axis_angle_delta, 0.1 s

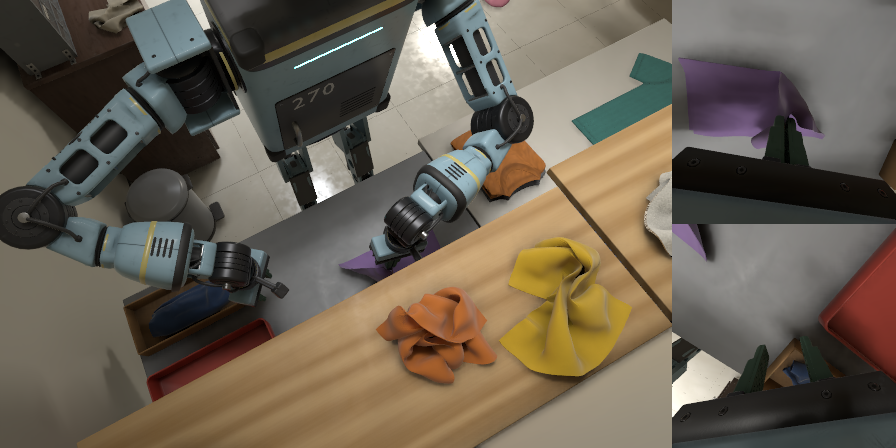R 311 -323 123, 0 8 -100, 76 -65 -5, 42. L 399 -37 101, 4 -14 -99, -19 -97 13, 2. Base. Camera 610 -234 1045, -35 13 -93, 47 88 -6

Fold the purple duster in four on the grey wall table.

right position: 0.0 0.0 0.0
left position: -0.3 -1.0 -0.2; rotation: 0.34 -0.94 0.08 3.3; gripper: 0.3
base: 0.0 0.0 0.0
